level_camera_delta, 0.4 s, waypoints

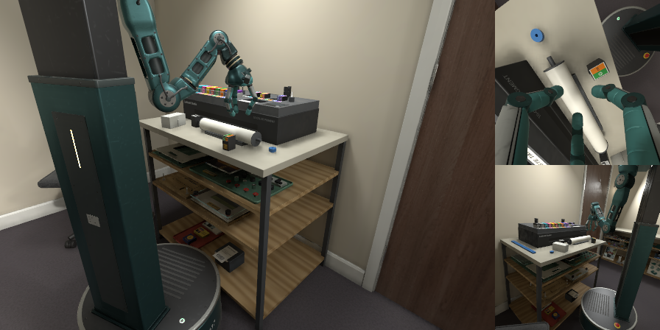R -28 189 980, 1 100 1, -98 1 18, 49, tips 0 -33 153, 29 17 153, -28 16 153. Base. Camera 1107, 1 38 92, 100 -2 0

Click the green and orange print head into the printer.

R463551458499498501501t500501500i500500500m500500500 B500500500
